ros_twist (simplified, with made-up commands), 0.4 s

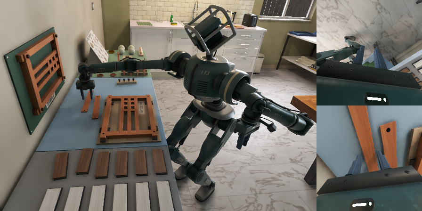R 565 -537 29, 0 0 -100, -85 53 0, 44. L 260 418 131, 0 0 -100, 100 -5 0, 28. Base. Camera 995 711 712, -56 -66 -50, -78 63 5

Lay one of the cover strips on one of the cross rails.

right_twist: {linear: {x: 0.000, y: 0.000, z: -0.009}, angular: {x: -0.02, y: -0.01, z: -0.02}}
right_gripper: {position: 0.044}
left_twist: {linear: {x: 0.000, y: 0.000, z: 0.000}, angular: {x: 0.00, y: 0.00, z: 0.00}}
left_gripper: {position: 0.028}
cmd_vel: {linear: {x: 0.000, y: 0.000}, angular: {z: 0.000}}
